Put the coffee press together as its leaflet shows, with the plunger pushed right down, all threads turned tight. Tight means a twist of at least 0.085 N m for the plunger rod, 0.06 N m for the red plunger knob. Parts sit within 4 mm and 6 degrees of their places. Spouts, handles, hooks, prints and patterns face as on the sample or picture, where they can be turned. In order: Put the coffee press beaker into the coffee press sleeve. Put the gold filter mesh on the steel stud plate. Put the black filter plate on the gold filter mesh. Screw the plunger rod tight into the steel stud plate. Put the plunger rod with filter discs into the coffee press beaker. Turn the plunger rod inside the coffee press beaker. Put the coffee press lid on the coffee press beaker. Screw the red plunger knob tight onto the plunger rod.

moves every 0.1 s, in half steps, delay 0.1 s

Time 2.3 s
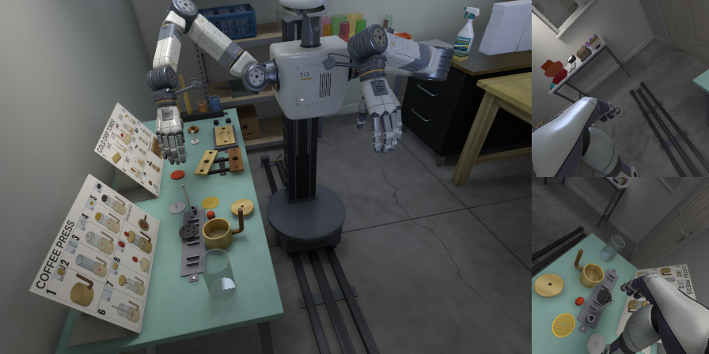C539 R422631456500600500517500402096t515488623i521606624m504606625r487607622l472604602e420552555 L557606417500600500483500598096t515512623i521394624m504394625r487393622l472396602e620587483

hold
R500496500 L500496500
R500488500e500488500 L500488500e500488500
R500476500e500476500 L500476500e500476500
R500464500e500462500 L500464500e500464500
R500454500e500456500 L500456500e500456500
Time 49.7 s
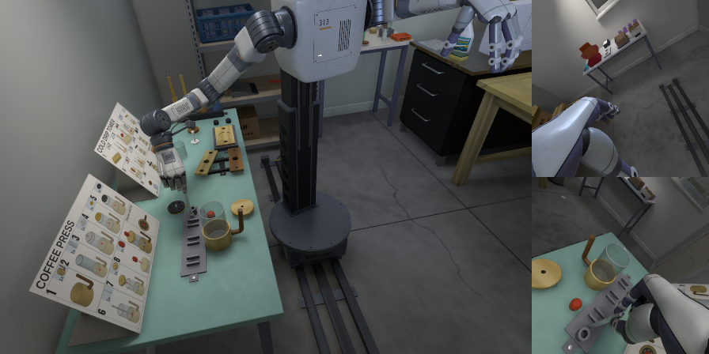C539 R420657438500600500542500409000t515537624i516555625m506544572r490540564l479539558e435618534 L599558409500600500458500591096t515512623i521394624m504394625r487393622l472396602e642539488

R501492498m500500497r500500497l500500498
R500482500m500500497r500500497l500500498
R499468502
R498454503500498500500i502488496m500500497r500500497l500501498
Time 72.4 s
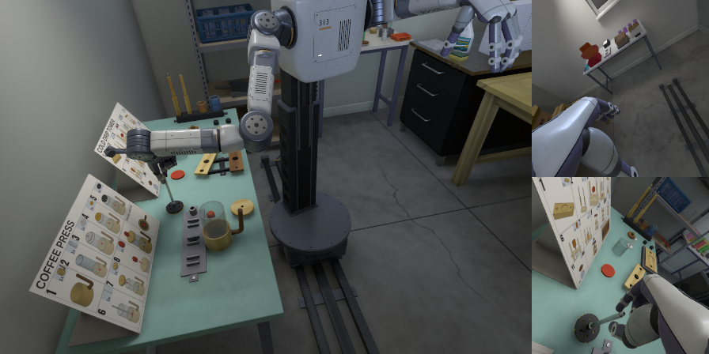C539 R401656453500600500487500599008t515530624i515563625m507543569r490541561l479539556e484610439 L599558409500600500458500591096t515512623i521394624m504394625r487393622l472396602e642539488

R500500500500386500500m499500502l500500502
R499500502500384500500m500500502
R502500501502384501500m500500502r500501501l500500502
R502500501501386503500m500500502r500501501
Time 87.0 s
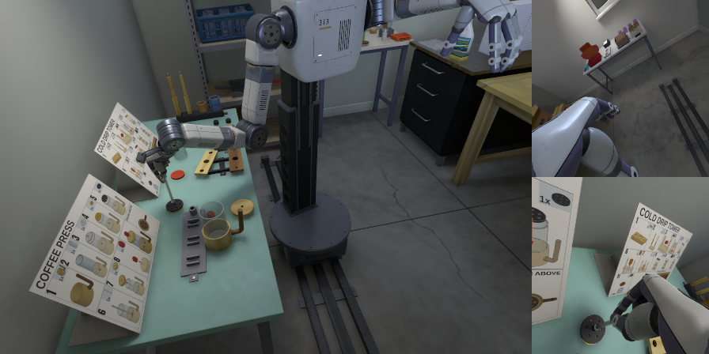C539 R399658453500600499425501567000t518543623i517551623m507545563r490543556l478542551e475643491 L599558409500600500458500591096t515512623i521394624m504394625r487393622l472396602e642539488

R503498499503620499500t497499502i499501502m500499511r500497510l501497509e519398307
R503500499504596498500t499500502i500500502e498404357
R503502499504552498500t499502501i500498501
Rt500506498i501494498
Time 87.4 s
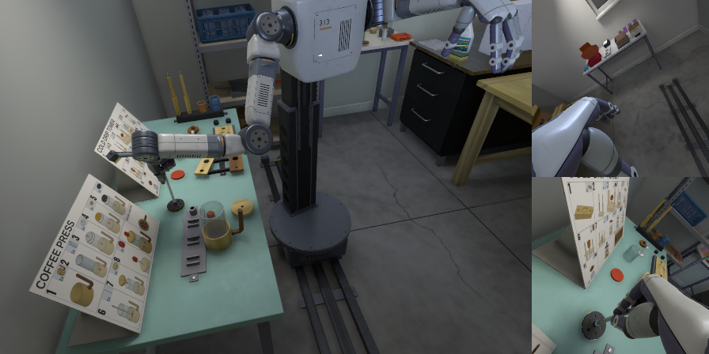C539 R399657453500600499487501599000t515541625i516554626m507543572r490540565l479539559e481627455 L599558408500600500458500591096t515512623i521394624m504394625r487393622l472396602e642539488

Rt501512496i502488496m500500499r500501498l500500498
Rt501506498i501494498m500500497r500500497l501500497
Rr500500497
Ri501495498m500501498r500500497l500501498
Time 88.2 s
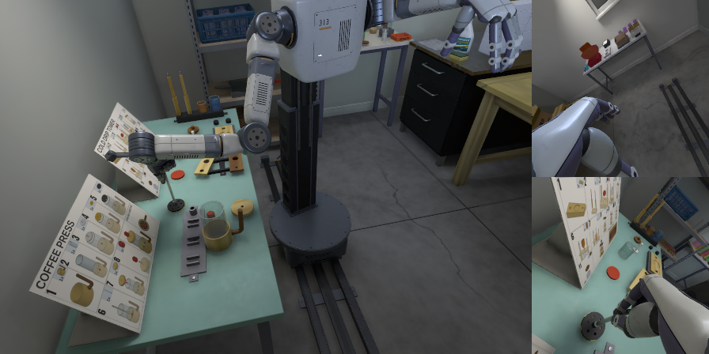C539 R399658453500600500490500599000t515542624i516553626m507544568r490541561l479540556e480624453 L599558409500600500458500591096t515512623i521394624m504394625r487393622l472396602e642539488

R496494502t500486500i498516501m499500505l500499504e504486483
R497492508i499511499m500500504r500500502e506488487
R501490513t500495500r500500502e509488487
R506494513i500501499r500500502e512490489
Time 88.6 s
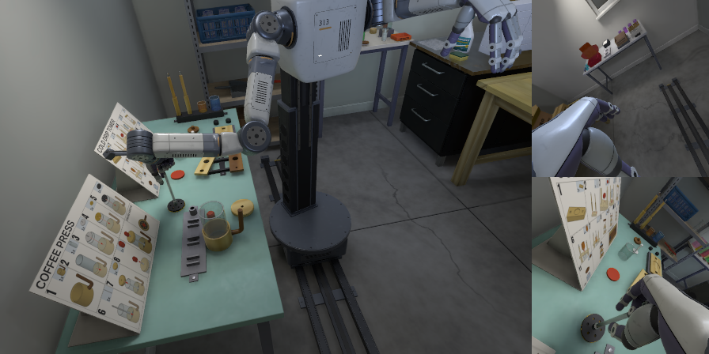C539 R398656454500600500490500599011t515528624i515565626m506544574r490540564l478539559e480622450 L599558409500600500458500591096t515512623i521394624m504394625r487393622l472396602e642539488

R512496508e518492488
R513500502e518492488
R512500500e516490487
R507500500500480500500e531494489
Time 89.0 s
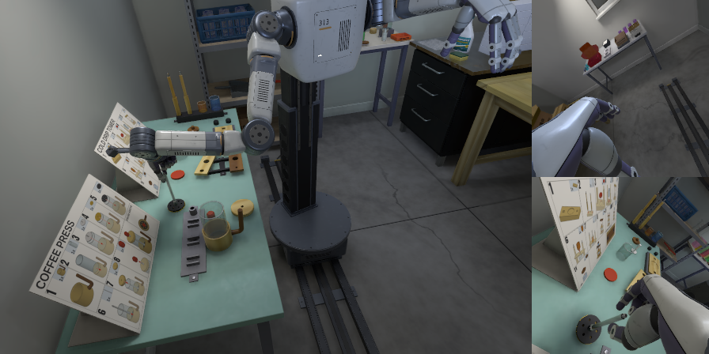C539 R400656455500600500490500599012t515528624i515566626m507544575r490540566l478539560e483620448 L599558409500600500458500591096t515512623i521394624m504394625r487393622l472396602e642539488

R504500501500436500500
R502500501500398500500
R502500501500380500500
R502500501499378502500
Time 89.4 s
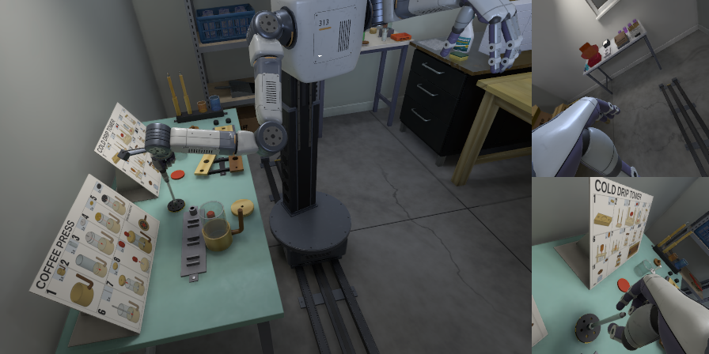C539 R401656455501600500446500584012t515528624i515566626m507544575r490540566l478539560e493624450 L599558408500600500458500591096t515512623i521394624m504394625r487393622l472396602e642539488

R500500500499378502500
R500500500499378502500e515558594
R500500500500378500500
R500500500500378500500
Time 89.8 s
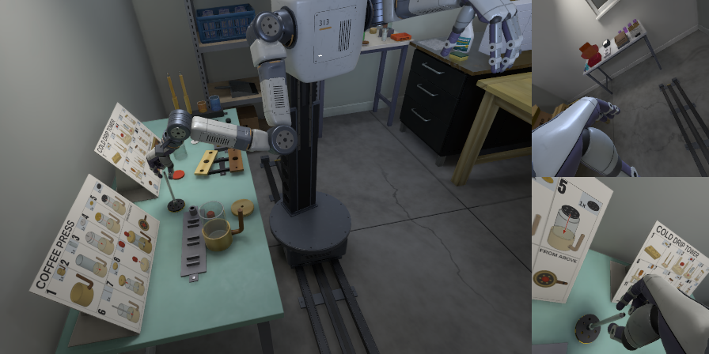C539 R401656455500600500402500517012t515528624i515566626m507544575r490540566l478539560e501634465 L599558409500600500458500591096t515512623i521394624m504394625r487393622l472396602e642539488

R499500502500376500500
R500500500498376499500
R499500502498378499500
R500500500498376499500
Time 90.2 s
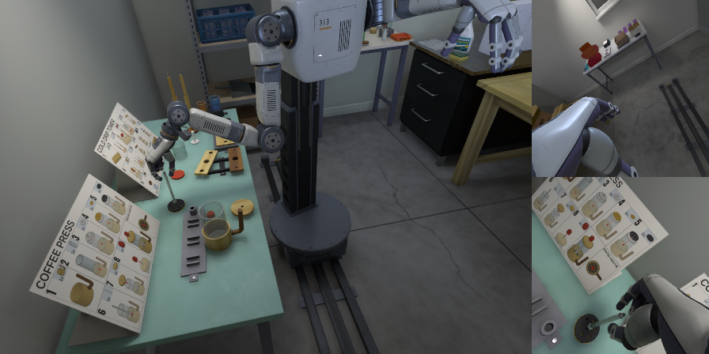C539 R401656455500600501421500439012t515528624i515566626m507544575r490540566l478539560e491644486 L599558409500600500458500591096t515512623i521394624m504394625r487393622l472396602e642539488

R499502502498376499500e386494597
R501500503499378497500
R499500502499378497500e369460593
R500498500499378497500e357434607
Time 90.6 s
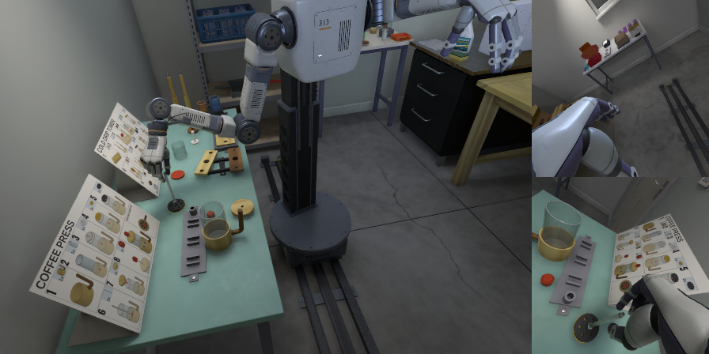C539 R401656455499600501492500400012t515528624i515566626m507544575r490540566l478539560e470643505 L599558409500600500458500591096t515512623i521394624m504394625r487393622l472396602e642539488

R499500502499376497500e345406608
R499500504501400496500e372406574
R499502504501444496500
hold
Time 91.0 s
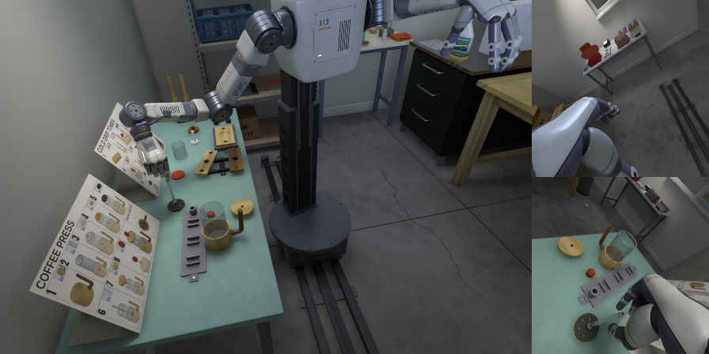C539 R401656455499600500561500421012t515528624i515566626m507544575r490540566l478539560e443628523 L599558409500600500458500591096t515512623i521394624m504394625r487393622l472396602e642539488

hold
hold
Rt500505500i500496500e494492508
R497502501
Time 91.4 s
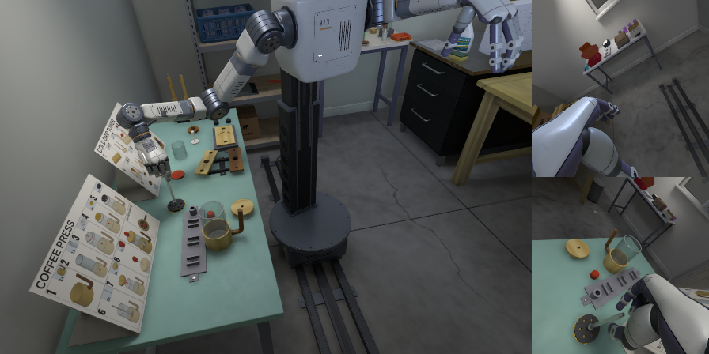C539 R401656455500600500564500423012t515528624i515566626m507544575r490540566l478539560e440626524 L599558409500600500458500591096t515512623i521394624m504394625r487393622l472396602e642539488

Rt500505500i500495500
Rt500504500i500495500
Rt500504500i500495500
R502502501500502500500t500504500i501495500e497496508
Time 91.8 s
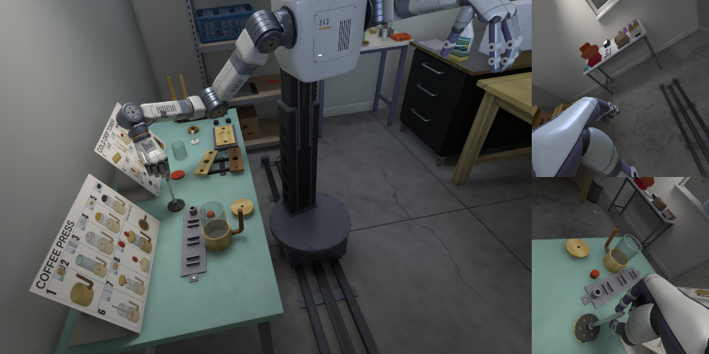C539 R401656455500600500564500423003t515534624i516560626m507544575r490540566l478539560e440625525 L599558409500600500458500591096t515512623i521394624m504394625r487393622l472396602e642539488

R500502500500514500500t500504500i501495500e503498521
R500504500500534500500t500499500i501495500
R500504500500566500500t500504498i500495498m500500499
R502506501500594500500t501510497i501490496m500500497r500500498l501500498
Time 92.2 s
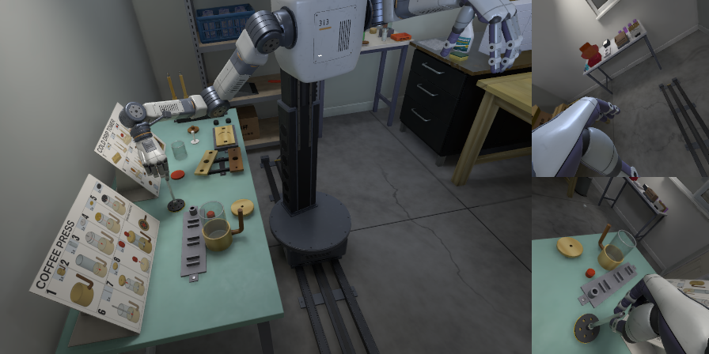C539 R401656455500600500552500415000t515535625i516556626m507544575r490540566l478539560e440625528 L599558409500600500458500591096t515512623i521394624m504394625r487393622l472396602e642539488

R502506501500610500500t502517494i502486494r500500497
R500504500500606500500t504517494m500500497l501500497e590550504
R500504500500572500500i503486494m500500497r500500497
Rm500500497r500500497l501500497
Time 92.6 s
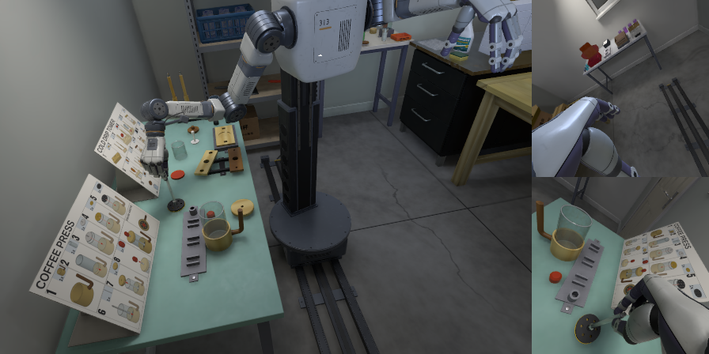C539 R401657455500600500486500401000t512537624i516555625m507544571r490540563l479539557e455634532 L599558409500600500458500591096t515512623i521394624m504394625r487393622l472396602e642539488

Rt506515495m500500497r500500497
Rt506515495m500500497r500500497l500500498
R500502500500500500500t506515495m500500497l500500498
Rm500500497r500501497l500500498
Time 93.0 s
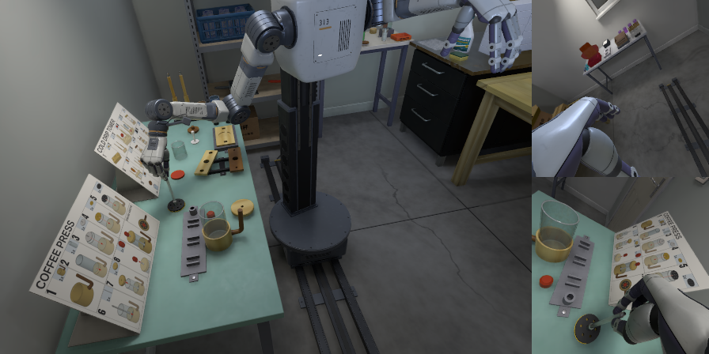C539 R401657455500600500479500402000t513537624i518555625m507544567r490540559l479539554e459636531 L599558409500600500458500591096t515512623i521394624m504394625r487393622l472396602e642539488

R500500500t506514495i500487495m500500497l500501498
R500492500
R500482500t507513496i501488496m500501498r499501499l500501499
R501468498l500501499
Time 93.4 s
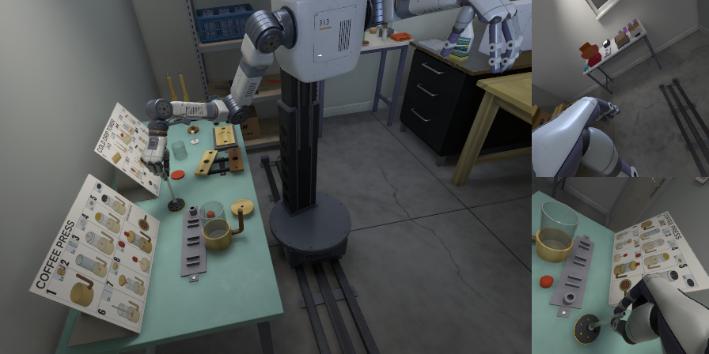C539 R401656455500600500479500402000t515537624i516555625m507544564r491541557l479540552e459636531 L599558409500600500458500591096t515512623i521394624m504394625r487393622l472396602e642539488

R502454497t504513496r499501499
R506438494
R510428492497500501500t499512496r500502499l500501500
R519422486496498502500
